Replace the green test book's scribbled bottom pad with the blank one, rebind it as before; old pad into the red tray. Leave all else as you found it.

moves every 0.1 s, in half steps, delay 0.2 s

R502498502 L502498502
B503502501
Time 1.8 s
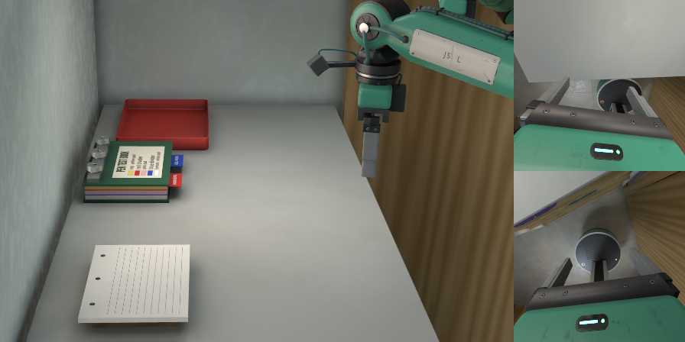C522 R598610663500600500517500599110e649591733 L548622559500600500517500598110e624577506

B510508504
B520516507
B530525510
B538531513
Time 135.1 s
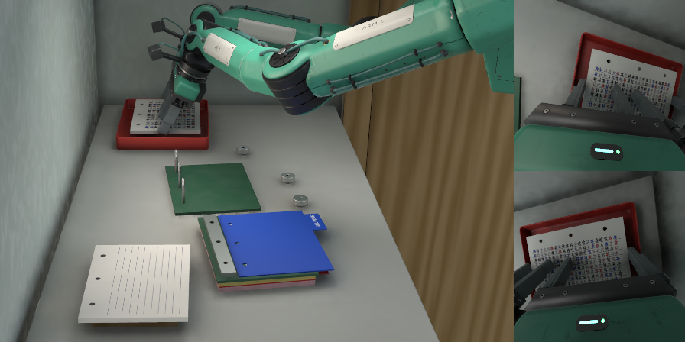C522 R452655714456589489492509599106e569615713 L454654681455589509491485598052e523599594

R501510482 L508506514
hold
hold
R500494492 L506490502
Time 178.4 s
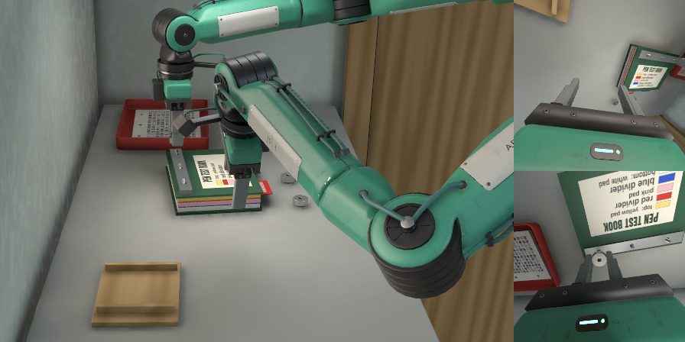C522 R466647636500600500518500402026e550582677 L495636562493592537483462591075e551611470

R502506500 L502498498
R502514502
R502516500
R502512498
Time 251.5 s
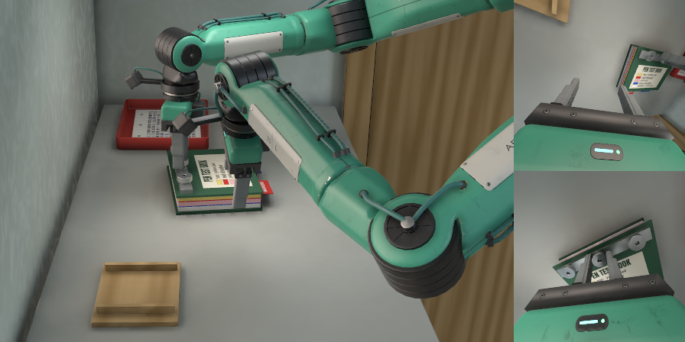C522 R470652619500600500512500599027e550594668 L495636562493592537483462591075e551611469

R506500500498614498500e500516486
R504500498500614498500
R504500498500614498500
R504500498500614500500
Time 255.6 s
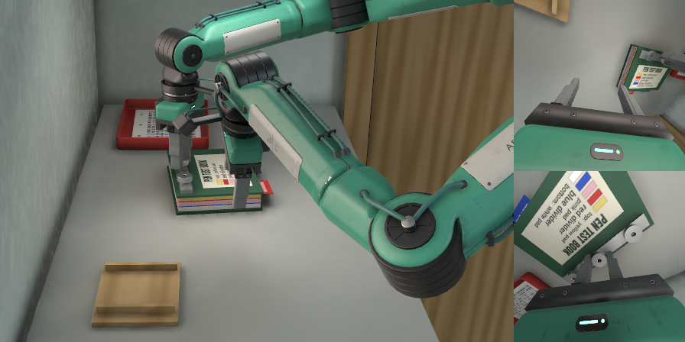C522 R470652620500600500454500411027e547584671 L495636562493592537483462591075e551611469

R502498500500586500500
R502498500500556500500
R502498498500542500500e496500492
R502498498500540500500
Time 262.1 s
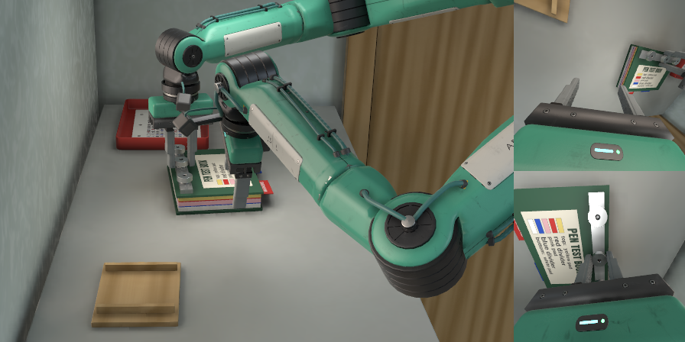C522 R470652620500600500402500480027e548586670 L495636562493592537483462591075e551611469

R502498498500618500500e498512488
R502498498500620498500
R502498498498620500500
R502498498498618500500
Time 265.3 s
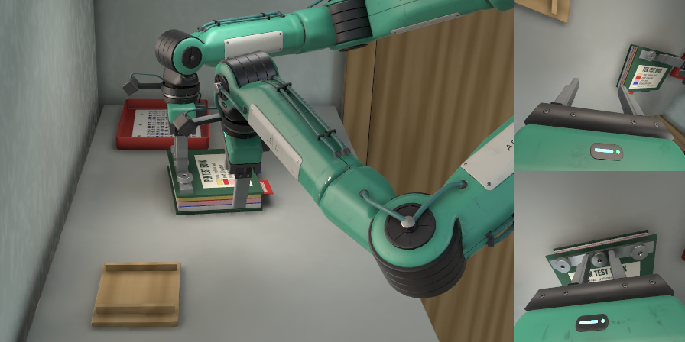C522 R470653619500600500475500597035e549592669 L495636562493592537483462591075e551611469

R502496500500382500500
R502498500502384500500e492482498
R502498500500380502500
R502496500500380502500
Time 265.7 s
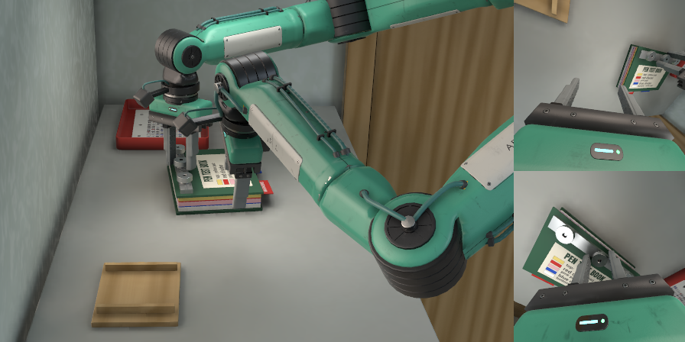C522 R470653619501600499409501541035e549589670 L495636562493592537483462591075e551611469

R502498498500382502500
R502498498500380500500e492486494
R502498500502380500500
R502496500500382502500
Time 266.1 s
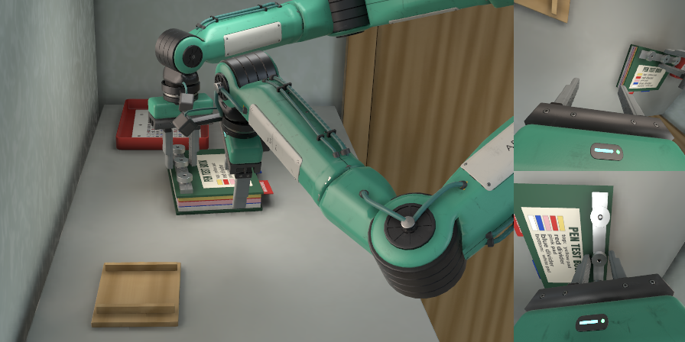C522 R470653620500600500411500454035e548586671 L495636562493592537483462591075e551612469

R504498498500384500500
R502498498500390500500e494488494
R502498498500430500500
R502496500500476502500
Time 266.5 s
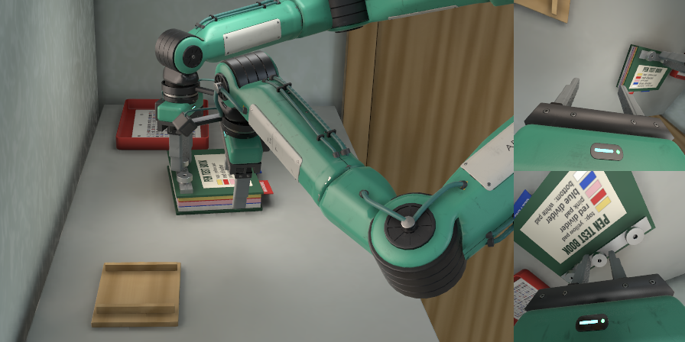C522 R470653620500600500480500402035e547583671 L495636562493592537483462591075e551612469

hold
R502498500500500500500
hold
hold
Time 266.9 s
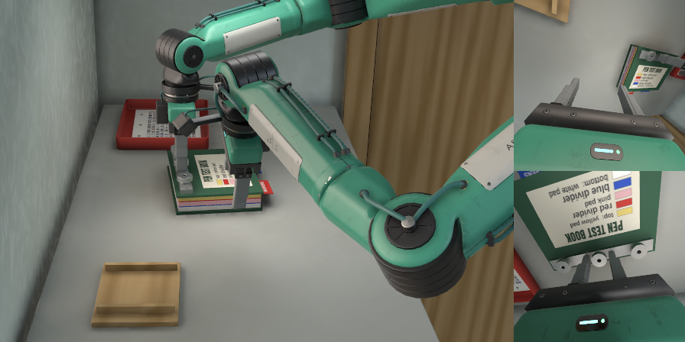C522 R470653620500600500512500401035e547582671 L495636562493592537483462591075e551611469

R502498500500550500489
R502498500500600500500
R504498500500618500500
R504498498500618500500e498508492
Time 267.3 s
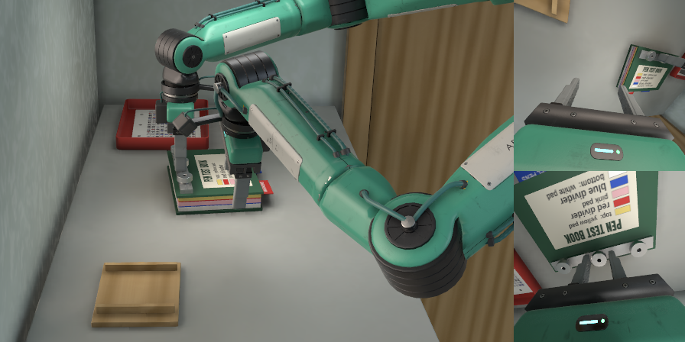C522 R470653620500600500497500400031e547583671 L495636562493592537483462591075e551611469

R504498498500618500500
R504498498500620500496
R502498498498620500500
R502498498498618500500e498512490
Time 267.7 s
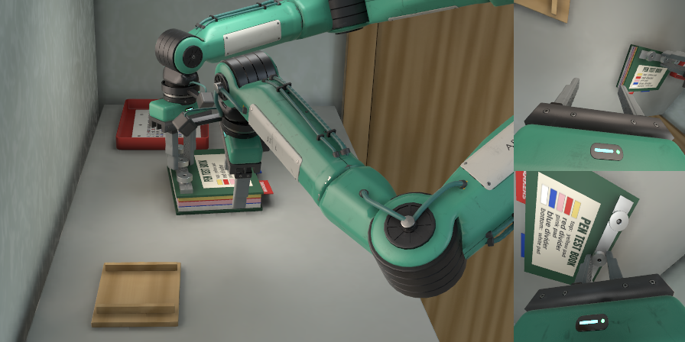C522 R470653620500600500420500440027e548585671 L495636562493592537483462591075e551611469

R502498498498618500500
R502498498500618500500
R502498498500620498500
R502498498498618500500e500512490
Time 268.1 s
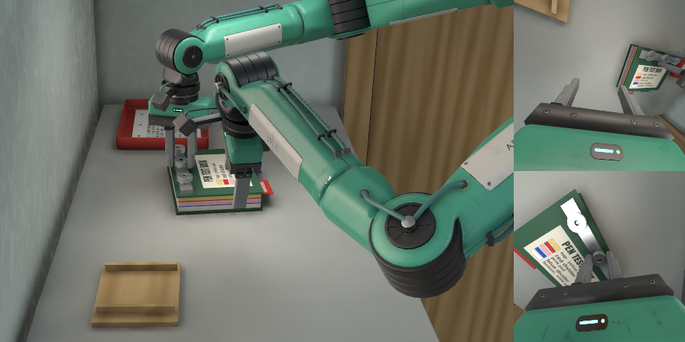C522 R470653620500600500401500513027e548588670 L495636562493592537483462591075e551611469

R502498498498620500500
R502498498498620500500
R502498500498620500500
R502498500498618500500e500514490
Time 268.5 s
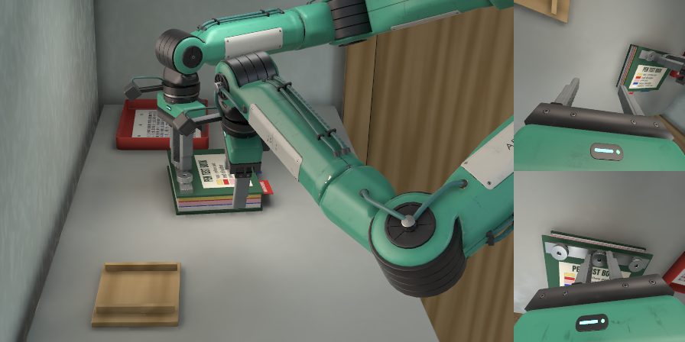C522 R470653620500600500459500591027e549591669 L495636562493592537483462591075e551611469

R502498500500620500500
R502498500500620500500
R502498500500618500500
R502498500500612500500e502514488
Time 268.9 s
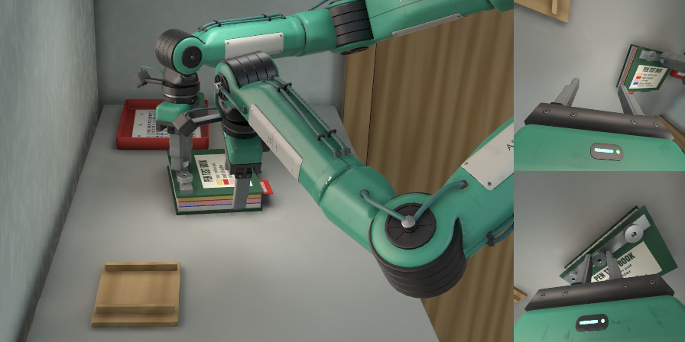C522 R470653619500600500546500589027e550595668 L495636562493592537483462591075e551611469

R502500500500584500500
R502500500500556500500
R502500500500542500500
R502500500500540500500
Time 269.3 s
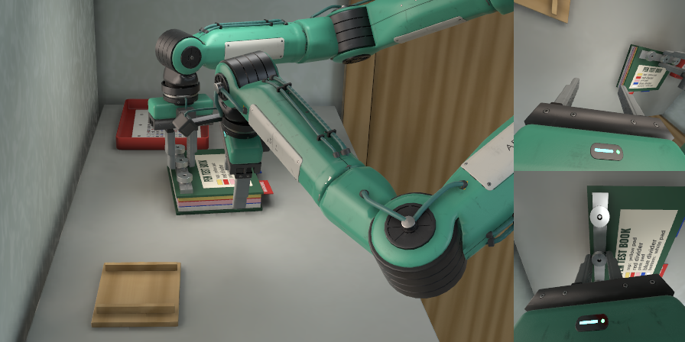C522 R470653619500600500596500530027e551598666 L495636562493592537483462591075e551611469

R504500500498540500500
R504500500500544500500
R504500500500572500500e498510488
R504500500500586500510
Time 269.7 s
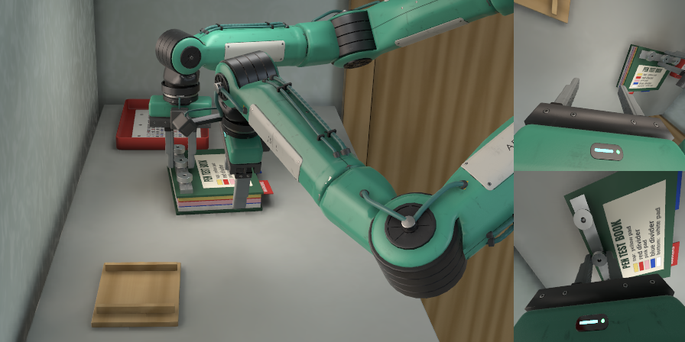C522 R470653619500600500600500502027e552600665 L495636562493592537483462591075e551611469

R504500500500516500508
R502498500500428500500
R502496500500388500500e490474508
R502496500500382500500
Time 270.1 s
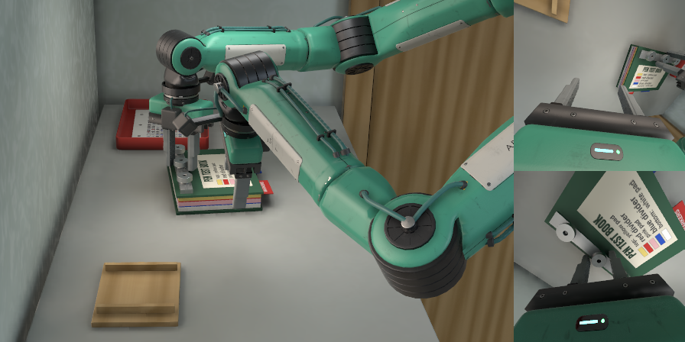C522 R470653619500600500590500457037e552602664 L495636562493592537483462591075e551612470

R500496500500382502500
R502498498500380500500
R502496498500380500500e490476504
R502498500500382500500
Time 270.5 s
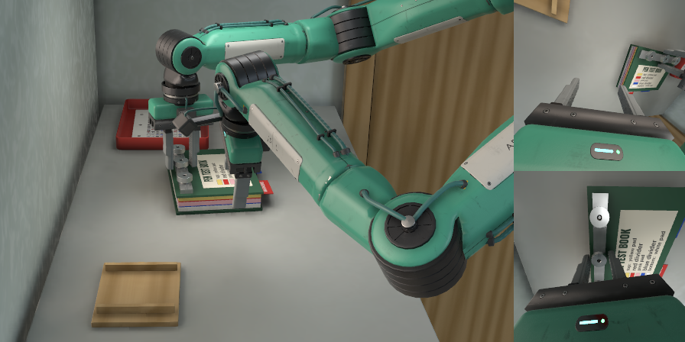C522 R470653620500600500589500546035e551598666 L495636562493592537483462591075e551611469

R502498500500384500500
R502498498500382500500
R502496500500380500500e492480502
R502496500500382500500
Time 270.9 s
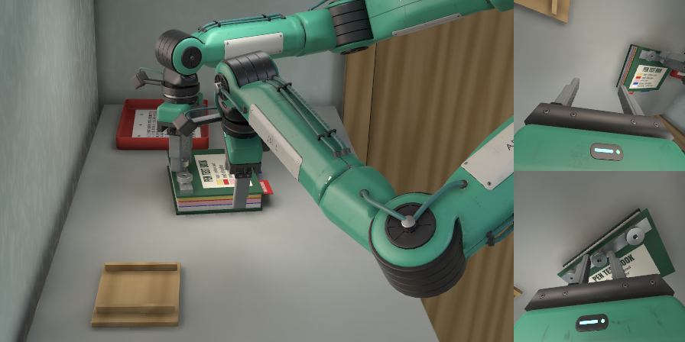C522 R470653619500600500520500598035e550594668 L495636562493592537483462591075e551611469

R502496500500382502500
R502498500500380502500
R502498500500382500500e492482498
R502498498500382500500
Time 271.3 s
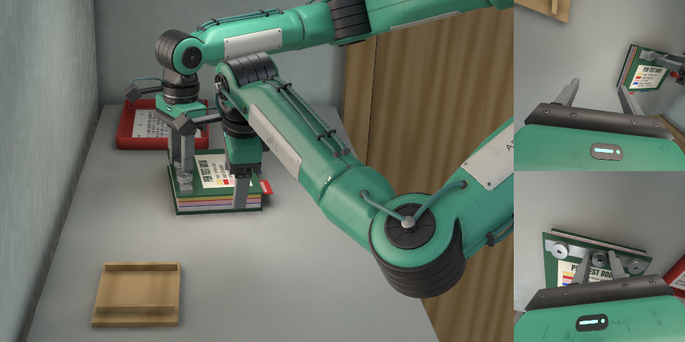C522 R470653619500600500435500576035e549590669 L495636562493592537483462591075e551612469

R502496500500382500500
R502498500502382502500
R502498500500382502500e494486498
R504498498500382500500
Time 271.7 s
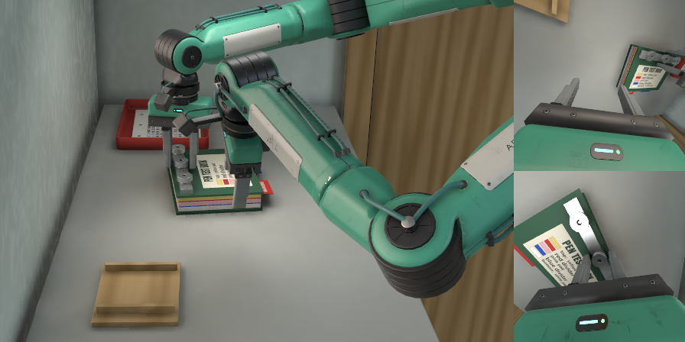C522 R470653619500600499400501508035e548587670 L495636562493592537483462591075e551611469

R502496498500382500500
R502498498500380502500
R502498500500380502500e494488498
R502498500500388500500
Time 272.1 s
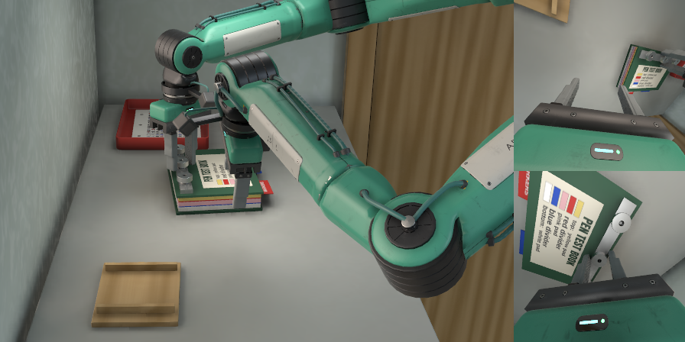C522 R470653620500600500431500427035e547584671 L495636562493592537483462591075e551611469

R502496500500430500500
hold
hold
hold
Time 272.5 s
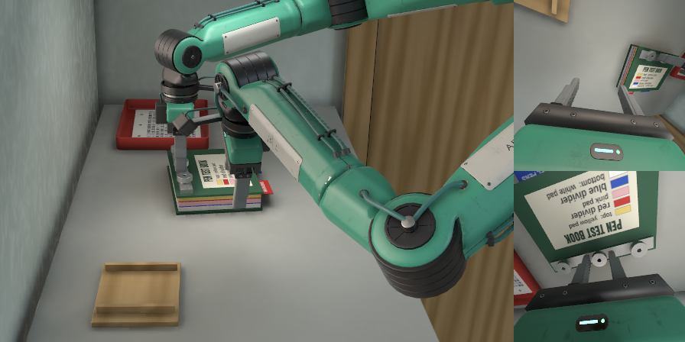C522 R470653620500600500510500401035e547582671 L495636562493592537483462591075e551611469

R502498498500550500485
R502498498500600500500
R502498500500616500500e498508492
R502498500500618500500
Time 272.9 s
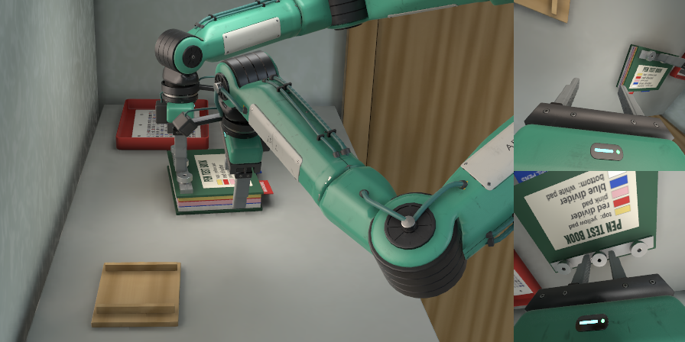C522 R470653620500600500497500400033e547583671 L495636562493592537483462591075e551611469

R502498500500620500500
R502498500500614500500
R502498498500586500490
R502498498500556500500e496502492
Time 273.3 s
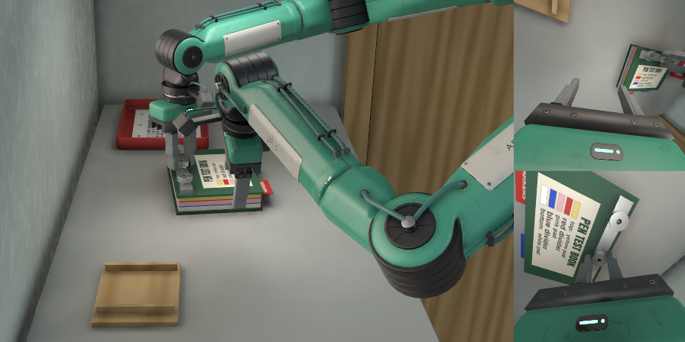C522 R470653620500600500420500440027e548585671 L495636562493592537483462591075e551611469

R502498498500542500500
R502498500500538500500
R502498500500538500500
R502498500500544500500
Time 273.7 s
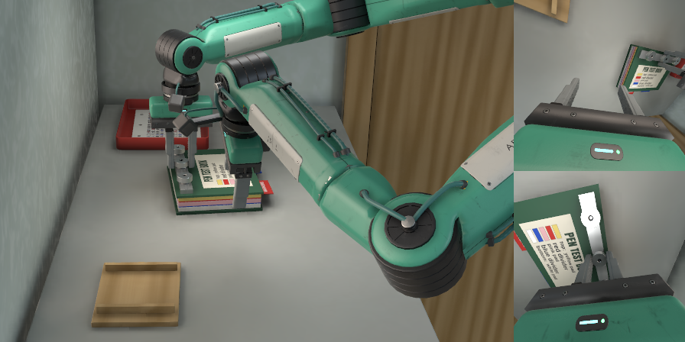C522 R470653620500600500401500486027e548586670 L495636562493592537483462591075e551612469

R502498498498572500500
R502498498498602500500e498510490
R502498500498616500500
R502498500498618498500
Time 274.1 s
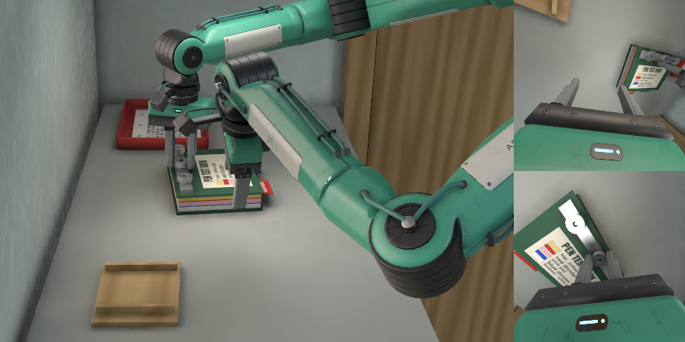C522 R470653620500600500401500517027e548588670 L495636562493592537483462591075e551612469

R502498500498620498500
R502498500500620500500e500512490
R502498500500620500500
R502498500498618500500
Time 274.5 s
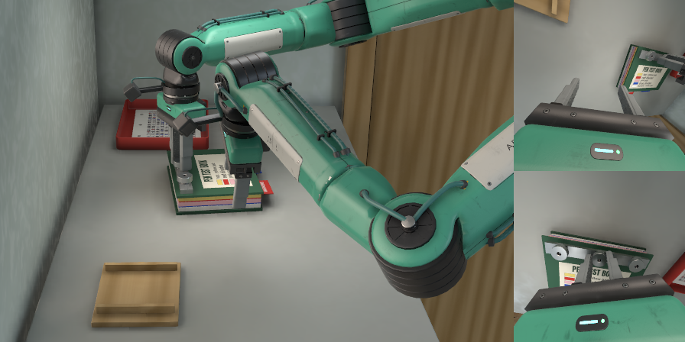C522 R470653619500600500459500591027e549591669 L495636562493592537483462591075e551611469

R502498500498618500500
R502498500498614500500e500514488
R502498500500594500500
R502498500500572500500
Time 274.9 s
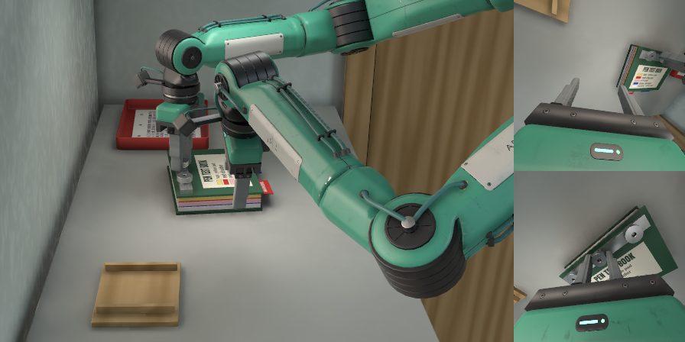C522 R470653619500600500546500589027e550595668 L495636562493592537483462591075e551611469

R502498500500562500500
R502498500500560500500
R504498500500558500500
R504498500500558500500e498506492
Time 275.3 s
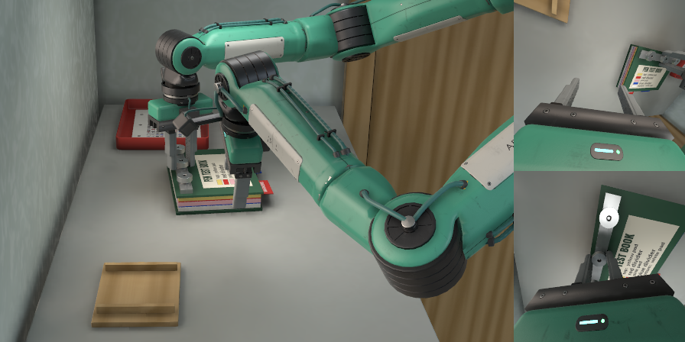C522 R470653619500600500588500547027e551597666 L495636562493592537483462591075e551611469

R504500500500560500500
R504500500498556500500
R502498500500500500500
hold
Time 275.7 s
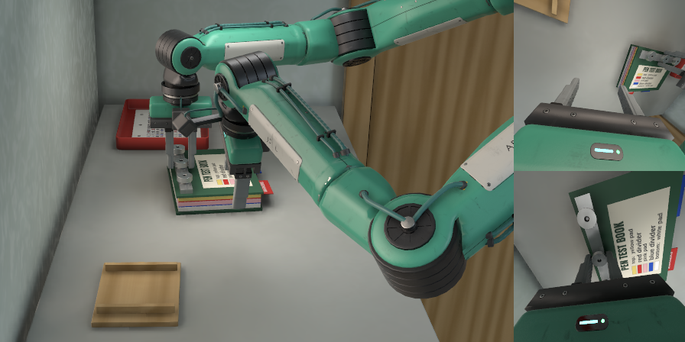C522 R470653619500600500600500504027e551599665 L495636562493592537483462591075e551612469

hold
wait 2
R502498500500498500515
hold
hold
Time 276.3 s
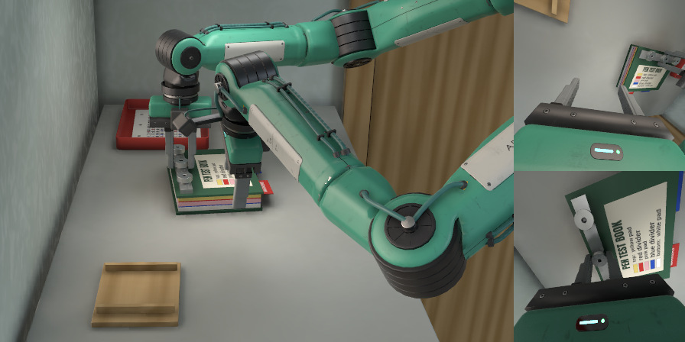C522 R470653619500600500600500504027e551600665 L495636562493592537483462591075e551612469

hold
hold
hold
R504496498500500500518
R504484498500498500500
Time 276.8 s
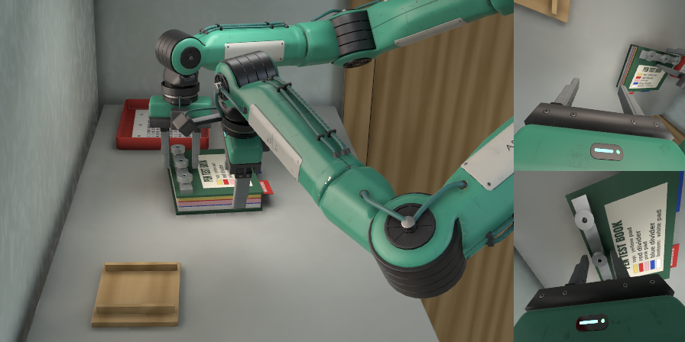C522 R470653620500600500600500504042e551600665 L495636562493592537483462591075e551612469

R502466500500496500500
R502456500500474500500
R506462500500444500500
R514472500500420502500e495476518
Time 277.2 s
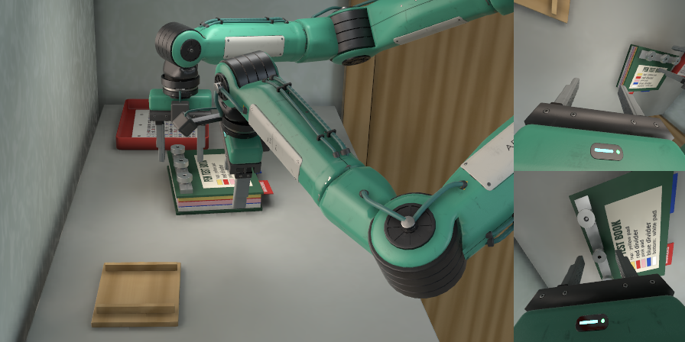C522 R470648619500600500600500508060e551599666 L495636562493592537483462591075e551612469

R524482503500406500500e503478526
R534490507500398500500e509484530
R540496507500394500520e517490535
R544500507502400504500e521494539
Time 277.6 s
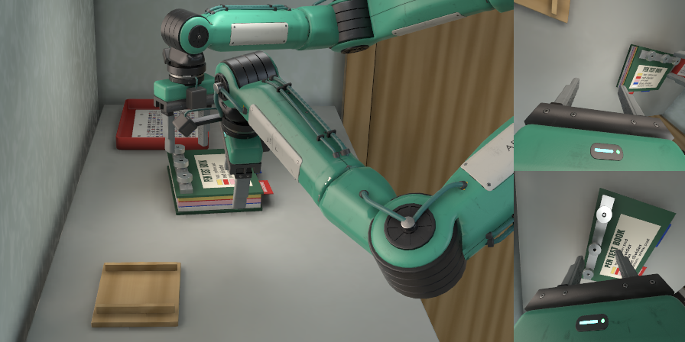C522 R473643620500600500576500565060e551594670 L495636562493592537483462591075e551612469

R544500507504410512500e529496545
R544500507503426522500e540500555
R544500507503444534500
R542500507501460540500
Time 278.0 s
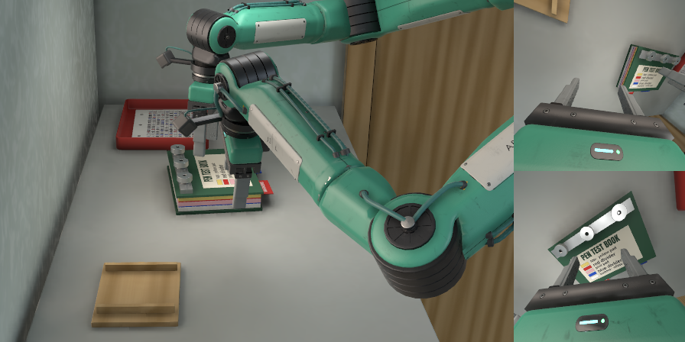C522 R482644622493600500514501599080e557592680 L495636562493592537483462591075e551612469

R538498505499468540500
R526496503499480530500
R512496500500492514500
R502498498
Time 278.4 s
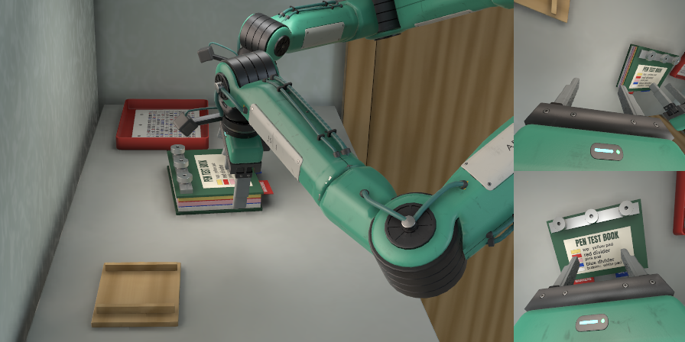C522 R490644623469595495486501599080e570593695 L495636562493592537483462591075e551612469

hold
hold
R502510498
R502530496
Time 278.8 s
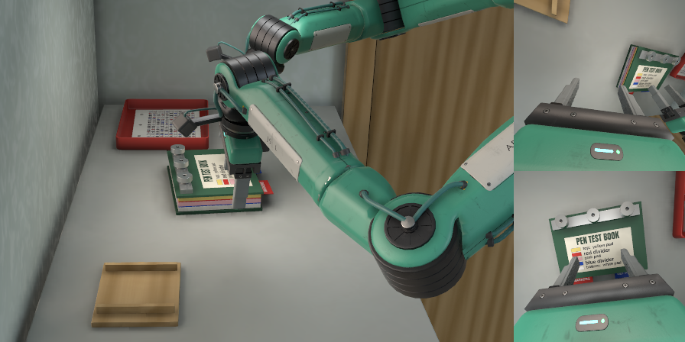C522 R491644623463593493482500598080e573594697 L495636562493592537483462591075e551612470

R500540496500502500500
R500536496
R502528496
R502522498
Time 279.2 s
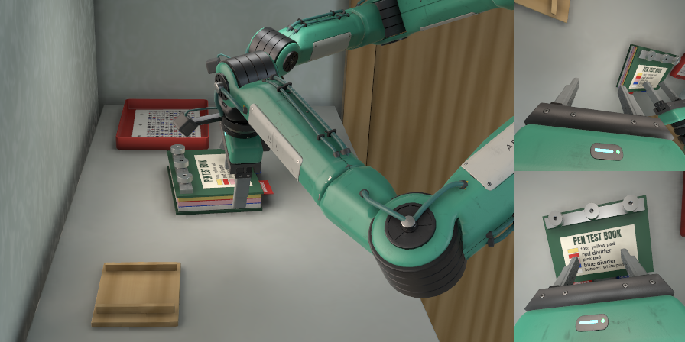C522 R491650623463593494483500599080e573596696 L495636562493593537483462591075e551612470

R502516500
R502514500
R502514500
hold
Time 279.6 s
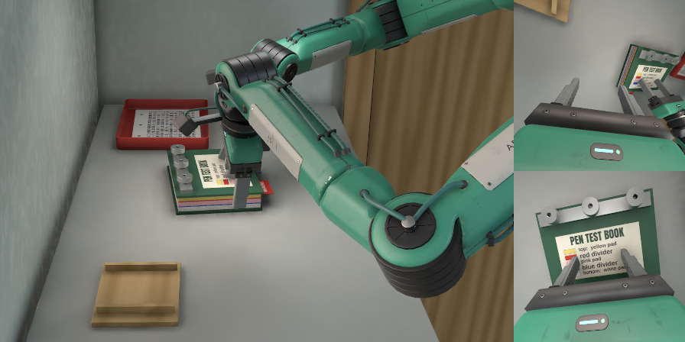C522 R491655623463593493483500599080e574598695 L495636562493592537483462591075e551612470

hold
R488516502
R472518505502502498500
R446518512502506498500e473500475
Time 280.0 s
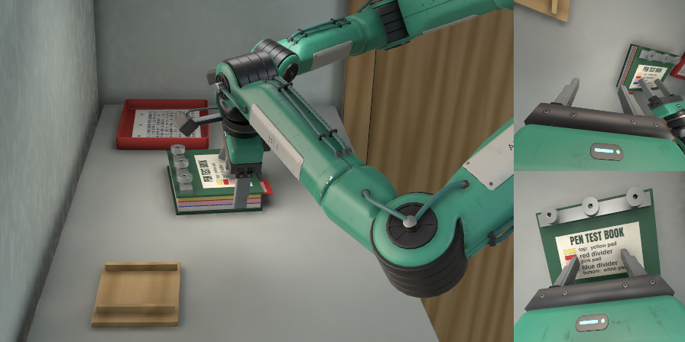C522 R491655623463592493483500599080e574598695 L495636562492592537483462591075e551612470

R429518518500506500500e465498469
R419518520500506500500e465500465
R421518520502508500500e463502461
R419518522502508502500
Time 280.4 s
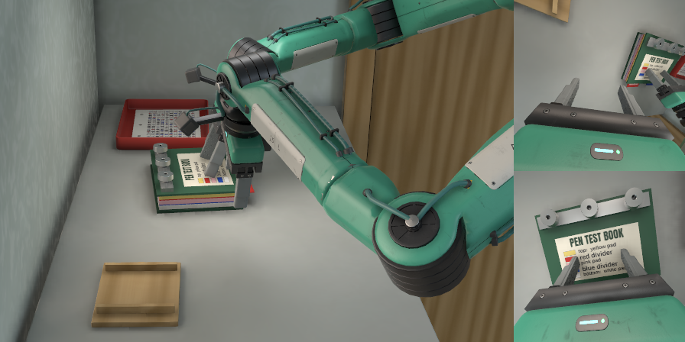C522 R480655624463593494486501599079e569598691 L495636562492592537483462591075e551611470

R421518522500508502500
R423518522500508500500
R425518520502506500500
R435518516502506502500
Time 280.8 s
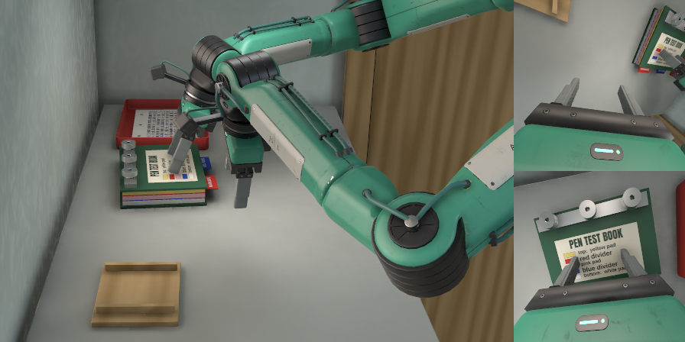C522 R463655628463593496491501600079e561597683 L495636562492592537483462591075e551612470

R450518514
R472518511500504500500
hold
hold
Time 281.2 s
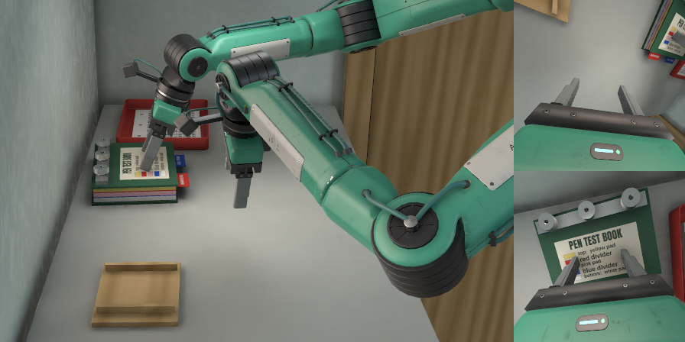C522 R452655630463593497493500600079e554596674 L495636562492592537483462591075e551612470

R500506504
R502494504
R504484502
R508470498
